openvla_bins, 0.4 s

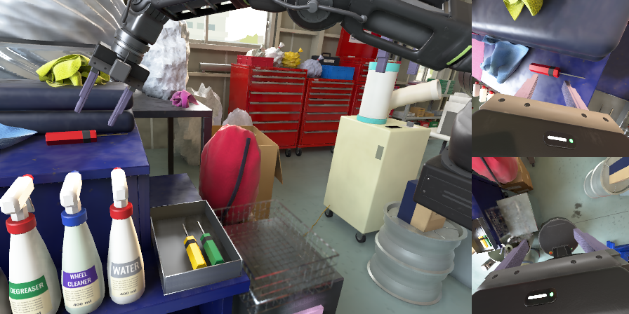R 435 -238 764, -7 94 34, 92 -7 38, 110. L -312 -98 636, -54 81 24, 77 36 54, 60. Camera 1120, 7 -94 -34

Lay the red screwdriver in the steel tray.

128 128 128 128 128 128 255 121 126 127 162 81 120 139
